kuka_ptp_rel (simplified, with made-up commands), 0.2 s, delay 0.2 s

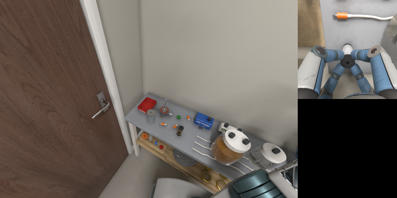R joints 47 6 37 81 0 62 -85, 454 -481 85, 0 0 -100, 84 54 0, 26, tips 0 -22 157, 23 0 157, 0 23 157, -22 0 157. Torso joints 548. Base. Camera 17 189 723, 67 23 -71, 33 -95 0

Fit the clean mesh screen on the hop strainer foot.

PTP_REL {A1 -0.60, A2 -0.27, A3 -4.25, A4 -2.16, A5 -0.05, A6 6.41, A7 0.92}
GRIP(11.1)
SET_middle({middle_x 0.0, middle_y -1.1, middle_z -0.6})
SET_ring({ring_x 0.9, ring_y 0.0, ring_z -0.8})
